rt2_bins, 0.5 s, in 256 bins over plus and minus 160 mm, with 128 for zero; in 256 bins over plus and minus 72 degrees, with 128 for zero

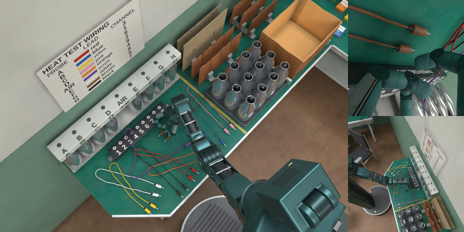R 576 -146 40, 15 54 -83, -5 84 54, 28, tips 0 24 113, 18 11 137, -18 11 137. Base. Camera 190 252 1505, 24 -30 -92, -77 -64 1

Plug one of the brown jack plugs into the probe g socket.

0 127 129 114 128 131 127 202 128 129 127 128 128 128 128 128 128 128 128 128
